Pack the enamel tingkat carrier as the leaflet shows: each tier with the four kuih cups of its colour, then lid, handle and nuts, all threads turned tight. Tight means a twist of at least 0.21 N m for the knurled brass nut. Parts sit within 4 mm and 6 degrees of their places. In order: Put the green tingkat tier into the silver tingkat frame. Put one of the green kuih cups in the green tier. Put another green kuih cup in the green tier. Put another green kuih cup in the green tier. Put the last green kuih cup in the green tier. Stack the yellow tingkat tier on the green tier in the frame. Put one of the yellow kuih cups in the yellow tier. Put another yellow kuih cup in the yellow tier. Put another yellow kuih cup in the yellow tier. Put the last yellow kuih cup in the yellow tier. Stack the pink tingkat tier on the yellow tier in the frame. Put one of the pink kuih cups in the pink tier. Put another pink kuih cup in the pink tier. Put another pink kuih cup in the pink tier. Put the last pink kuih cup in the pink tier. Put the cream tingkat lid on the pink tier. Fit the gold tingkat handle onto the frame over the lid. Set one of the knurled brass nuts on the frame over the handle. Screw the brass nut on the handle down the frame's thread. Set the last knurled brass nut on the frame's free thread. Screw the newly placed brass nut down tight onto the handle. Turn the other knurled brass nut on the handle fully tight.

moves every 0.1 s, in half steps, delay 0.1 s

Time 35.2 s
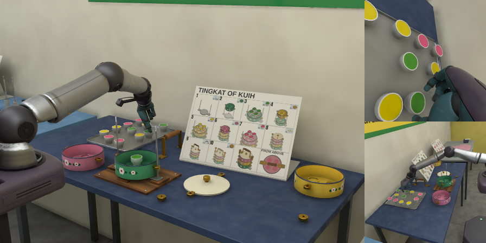C517 R461652716528596501473507596032t515515624i515579625m506543574r490540566l479539560e440572608

hold
hold
hold
hold
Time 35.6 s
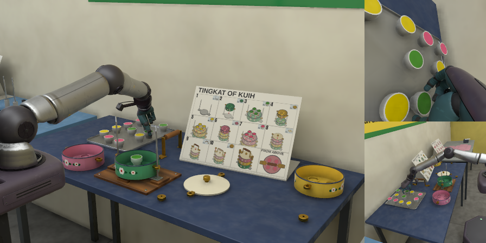C517 R461655716528596501473507596032t515515624i515579625m506543574r490540566l479539560e440574608

Rt500505500i500495500
hold
Rt500505500i500495500
Rt500504500i500496500
Ri500496500
Rt500501500i500499500
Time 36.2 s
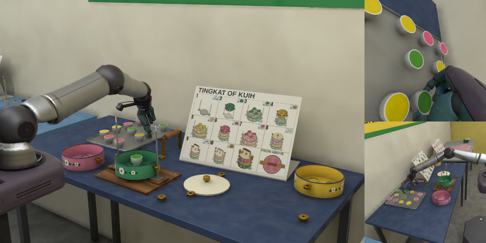C517 R461655716528596501473507596024t515519624i515574625m506543574r490540566l479539560e440574608

Rt500505499i501495499m500500499r500500499l500500499
Rt500510498i501491498m500500497r500500497l500500497
R501490497t500510498i501490498
R501474497t501511498i501489498m500500497r500500497l501500497
R500446493m500500497r500500497e503474486
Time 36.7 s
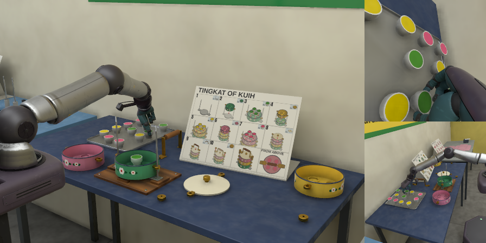C517 R461655716528596501473507596022t515521624i515573625m506543571r490540563l479539557e440574608

R501414483m500500497r500500497l501501498e508450474
R503400454500504500500m500500497r500500497l500500498e517420450
R508404412500506500500e523388421
R512426372500510500500m500500497r500501497l500500498e524372392
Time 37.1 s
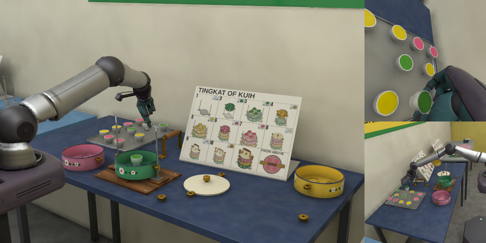C517 R461643713529596501474507596022t515521624i515573625m506544568r490540560l479540554e441566605

R513450343500512500500
R513468331500514500500m500500497l500501498
R513478327498514501500m500501498r499501499
R515480326499514503500
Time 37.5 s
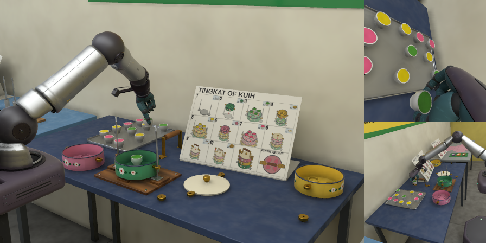C517 R464634689529596500480506598022t515521624i515573625m506544564r490541557l479541552e444545587

R514482324499512503500
R514482324498512501500m500501499r500501499l500501499
R512482325498512501500
R513480327498514501500
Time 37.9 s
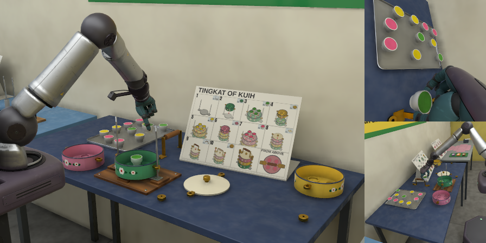C517 R466631661529596498487506599023t515521624i515573625m506545563r490542556l478541551e441530566

R513480327498514501500
R513490331498514501500
R513508338498512501500
R511536367500510500500
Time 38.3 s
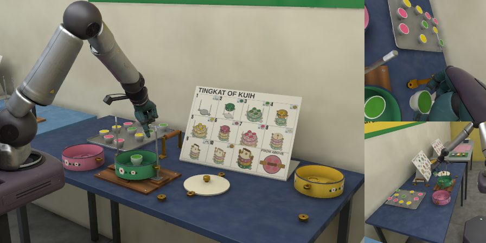C517 R468629633528596495494507600023t515521624i515573625m506545563r490542556l478542551e435522546

R507570407
R503584447500504500500
R500578477
R499554491
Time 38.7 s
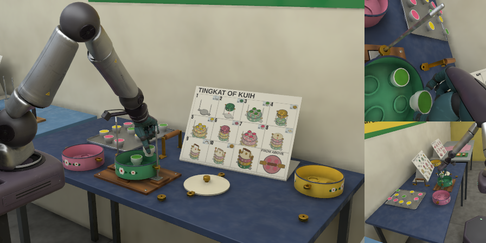C517 R469639618528596494498506600023t515521624i515573625m506545563r490542556l478542551e436522537

R498528497
hold
hold
hold
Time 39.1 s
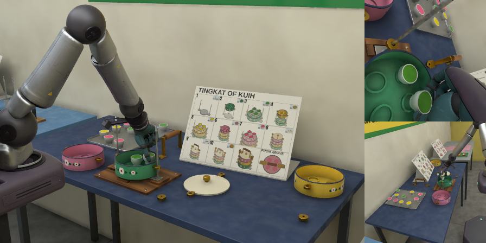C517 R469644617528596494498507600023t515521624i515573625m506545563r490542556l478542551e438524541

hold
R499510498
R498522497
R498530497
R498528497
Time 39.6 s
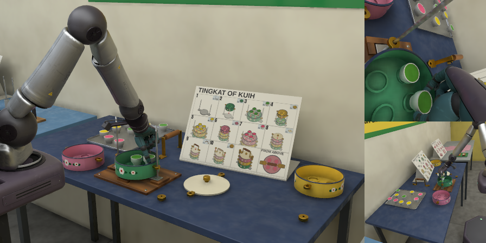C517 R469647617528596494499507600023t515521624i515573625m506545563r490542556l478542551e439524542

R499518498
hold
R497502499
hold
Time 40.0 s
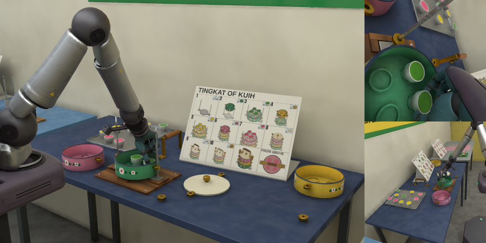C517 R469650617528596494498507600023t515521624i515573625m506545563r490542556l478542551e441526545

hold
R499500498
hold
Rt500505499i500494499
Rt499500500i500499500
R499494498t500498500i500502500
R499486498t500496500i500504500
R499476498i500504500
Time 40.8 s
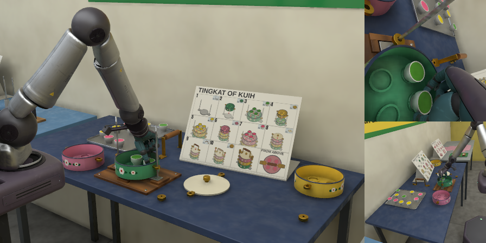C517 R469649617528596494498507600026t515519624i515574625m506545563r490542556l478542551e441526545

R499470498t500497500m500499502r500499502l500499501
R499472498t500498500i500502500m500499505r500497503
R499482498m500500506r500499506l500499504
Rt500499500m500500506r500499504l501499503
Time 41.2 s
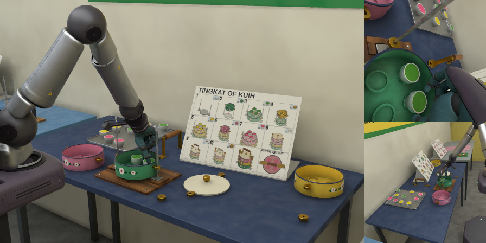C517 R469645617528596494498507600031t515515624i515578625m506544566r490540558l478541552e439524542

Rm500500505r500500503l501499506
Rm500499505r500500502
Rr500500502l500499504
Ri500501500r500500502l500500502
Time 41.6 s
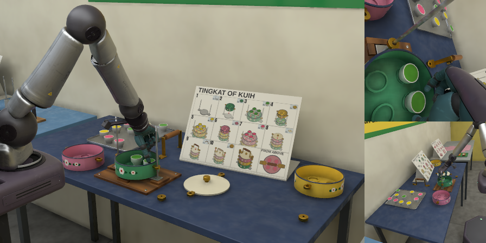C517 R469645617528596494498507600031t515515624i515578625m506544573r490540563l479539558e439524541

R499490498r500500502e502494499
R499478498r500500502e502480499
R499460498e501462497
R499444498e498450497
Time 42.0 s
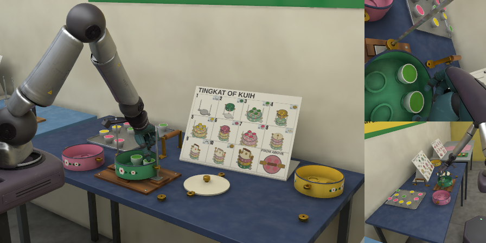C517 R469643617528596494498507600031t515515624i515579625m506543574r490540566l478539560e439523541

R497432499e495442491
R497434499e496442493
R497440499e498444497
R499446498e500446500
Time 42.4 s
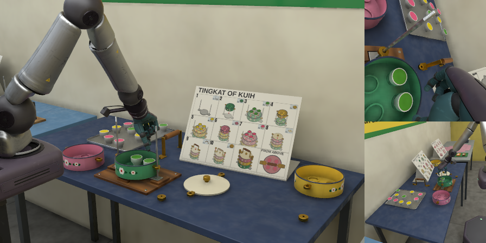C517 R469633617528596494498507600031t515515624i515579625m506543574r490540566l478539560e438514540

R499444498e500446500
R499444498e500446500
R499446498e501446502
R499446498e501446502
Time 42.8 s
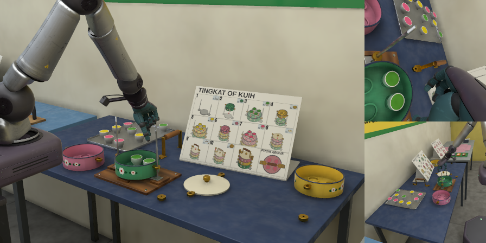C517 R469624617528596494498507600031t515515624i515579625m506543574r490540566l478539560e438505540

R499450498e503448505
R499460498e506452510
hold
hold
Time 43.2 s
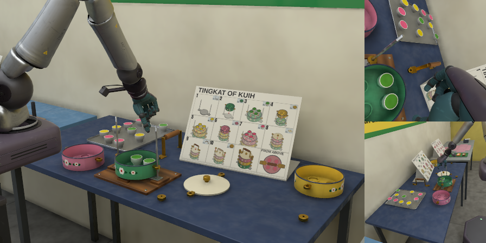C517 R469616617528596494499507600031t515515624i515579625m506543574r490540566l478539560e438497540

hold
hold
hold
B503507500
B508518500
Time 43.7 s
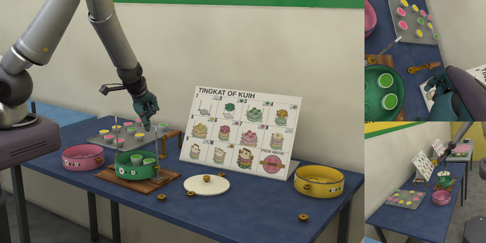C517 R469616617528596494498507600031t515515624i515579625m506543574r490540566l478539560e439495541

B514530500
B519540500
B523549500
B526556499
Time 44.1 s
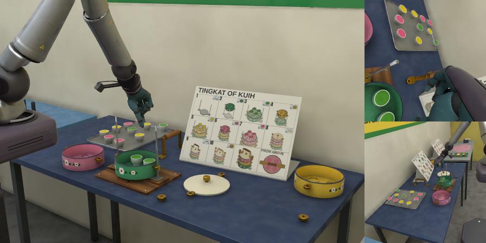C517 R462616630528596494498507600031t515515624i515579625m506543574r490540566l478539560e433495552

B527560499
B527560500
B527558500
B525554500
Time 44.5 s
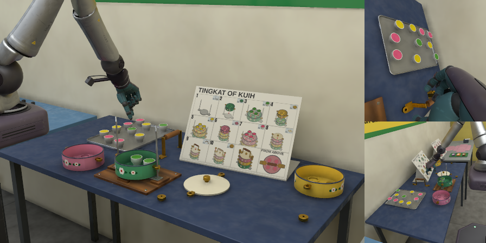C517 R449616654528596494499507600031t515515624i515579625m506543574r490540566l478539560e420495575

B522548499
B518539500
B513528500
B507517500
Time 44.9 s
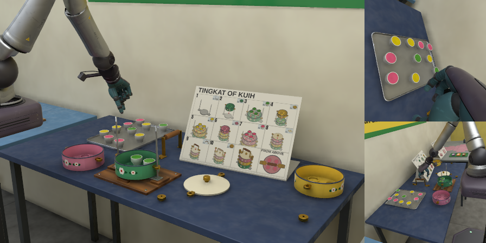C517 R439616673528596494499507600031t515515624i515579625m506543574r490540566l478539560e410495595

hold
hold
hold
hold
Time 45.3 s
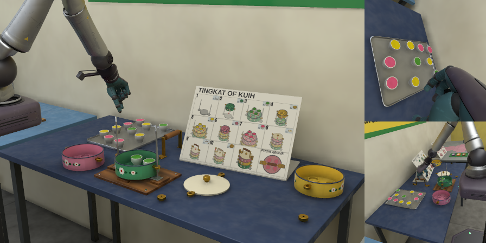C517 R438616674528596494499507600031t515515624i515579625m506543574r490540566l478539560e407495598

hold
hold
hold
R499488503502504503500
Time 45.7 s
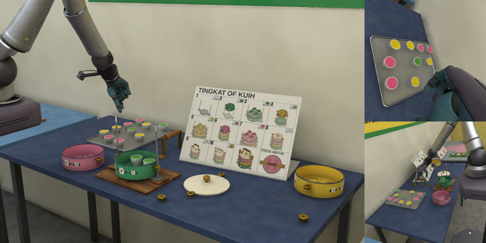C517 R438616675528596494499507600031t515515624i515579625m506543574r490540566l478539560e408495599

R501478509505510509500
R503480524513526518500
R507490538520540525500
R509502553531554533500
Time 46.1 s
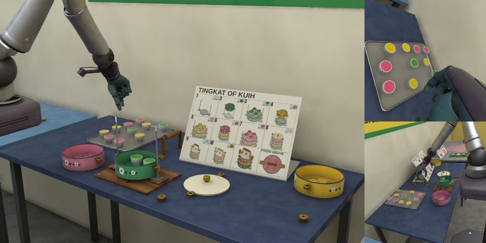C517 R438614677522598496506503600031t515515624i515579625m506543574r490540566l478539560e408495597

R509508562538562536500
R510510567547568535500
R510510567550570533500
R506514569550572526500
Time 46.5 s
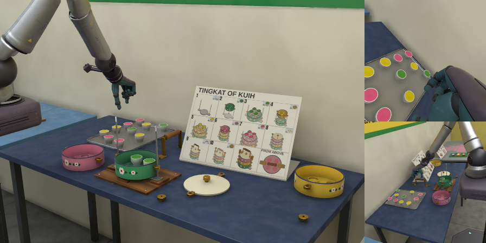C517 R439615688503599513541487590031t515515624i515579625m506543574r490540566l478539560e411498602

R506520571545576520500
R504532577530580515500e487520641
R505542581514582512500e461520668
R505546579498578513500e441520673
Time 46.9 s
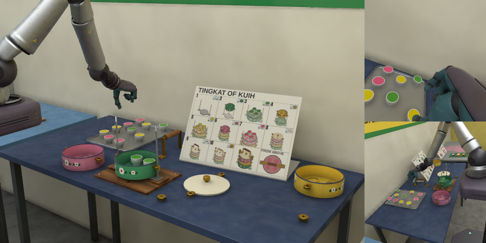C517 R441619701501594535576476560031t515515624i515579625m506543574r490540566l478539560e413502617

R502548573489572513500e418518671
R502546569486566515500e412524656
R500546570487564517500e430540631
R501548572488562519500e468560598
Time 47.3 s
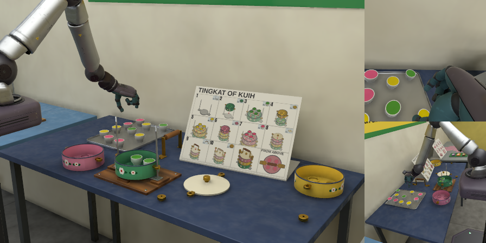C517 R442627713507595529596486526031t515515624i515579625m506543574r490540566l478539560e403505643

R501564567489558521500e501582579
R499590557491552520500
R498600539493540516500
R497588523497524511500
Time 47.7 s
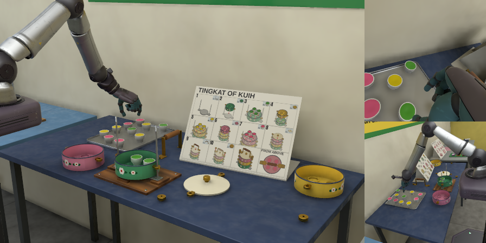C517 R443638724504597522600497494031t515515624i515579625m506543574r490540566l478539560e400516658

R499560510
R501530502501504502500
hold
R501502497
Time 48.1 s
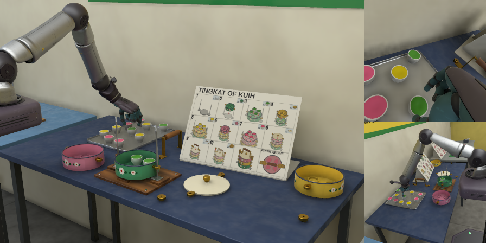C517 R442648726503598521599500487031t515515624i515579625m506543574r490540566l478539560e403527664

hold
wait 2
R501512497
R501526497
R501538497
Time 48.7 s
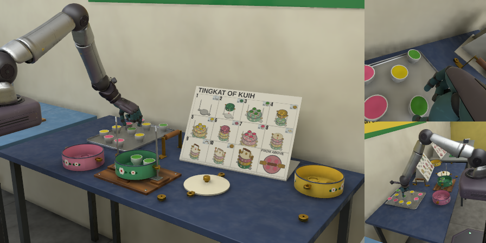C517 R442649726503598521599500487031t515515624i515579625m506543574r490540566l478539560e403528664

R501538497500498500500
R499528498
R499514498
hold
